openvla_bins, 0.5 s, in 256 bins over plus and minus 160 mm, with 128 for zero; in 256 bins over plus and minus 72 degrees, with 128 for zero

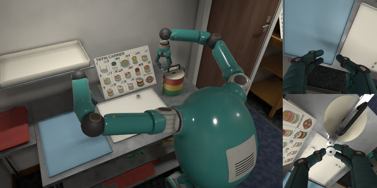R 144 -179 1450, 1 77 64, 91 26 -32, 17, tips 0 -17 146, 12 17 146, -12 18 146. L -290 98 1182, 1 76 65, 77 -42 48, 31, tips 0 25 145, 12 -24 146, -12 -24 147. Base. Camera 1844, -1 -76 -65

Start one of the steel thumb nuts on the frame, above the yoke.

129 133 139 128 128 128 5 128 128 128 128 128 128 128 128 128 128 128 128 128 128 128 63 128 128 128 128 128 128 128 128 128 128 128 128
